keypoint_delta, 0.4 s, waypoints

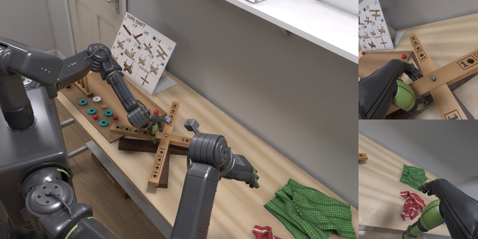R 188 657 480, 0 100 0, 89 0 45, 96, tips 15 -12 123, 21 106 124, 4 106 125, -13 107 122, -28 104 102. L -9 943 920, 19 98 -2, -16 1 -99, 43, tips 15 -17 124, 24 -75 125, 6 -75 125, -10 -43 56, -22 -42 52. Base. Camera 1023, 6 67 74, 100 -9 0

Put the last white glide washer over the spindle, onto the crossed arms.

R500500500499500500499500500 L499493500499501494501501506t501502500i500496500m500497500r500502507l501504506 B500500500
